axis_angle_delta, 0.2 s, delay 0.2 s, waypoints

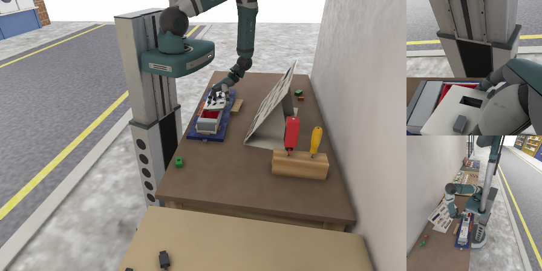R 180 139 106, 28 -66 -69, -96 -16 -23, 57, tips 15 -1 125, 15 96 126, 6 45 63. Base. Camera 753 -895 688, -46 71 -54, 85 53 -3

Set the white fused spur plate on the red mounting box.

position: -1.9 -3.3 -1.1; rotation: -0.12 0.81 0.57 13.8; gripper: 4.2; thumb: 0.0 0.9 0.1; index: 0.0 -0.9 0.1; middle: 0.0 -0.1 0.0
base: 0.0 0.0 -0.1
